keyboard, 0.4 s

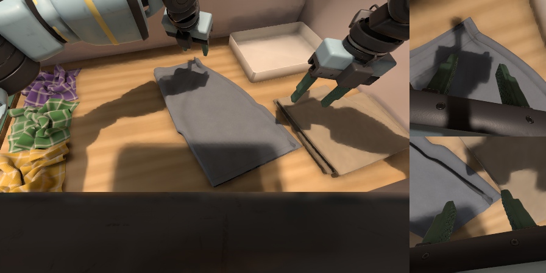R 253 283 252, -9 100 0, 99 9 -13, 64. L -29 291 459, 12 88 46, 95 4 -32, 55. Base. Head 0 62. Camera 1213, 0 88 47, 100 0 0

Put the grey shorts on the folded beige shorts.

R> a15 r9 w14 i1 e12 l2 z8 L> a38 r9 s45 k4 e11 j2 z4
